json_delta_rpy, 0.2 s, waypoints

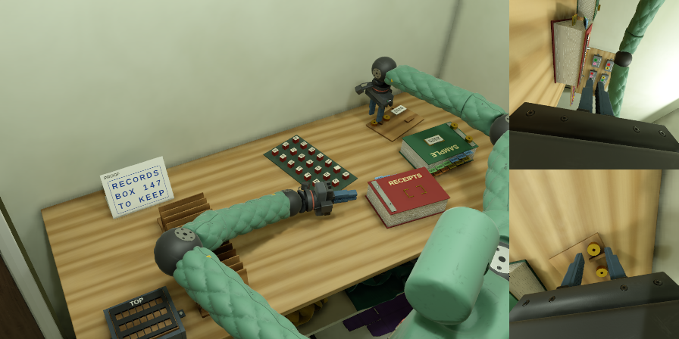R 803 -787 54, 0 1 -100, 95 -30 0, 38. L 569 -362 103, -56 -83 0, 1 0 100, 7. Base. Camera -101 680 1388, 52 -49 -70, -68 -73 -1

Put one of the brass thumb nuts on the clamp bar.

{"right": {"position": {"x": 0.5, "y": 0.0, "z": -5.1}, "rotation": {"roll": -0.3, "pitch": -0.1, "yaw": 0.1}}, "left": {"position": {"x": 0.1, "y": 0.0, "z": -0.1}, "rotation": {"roll": 0.2, "pitch": -0.3, "yaw": 0.0}, "grip": 0.08}}
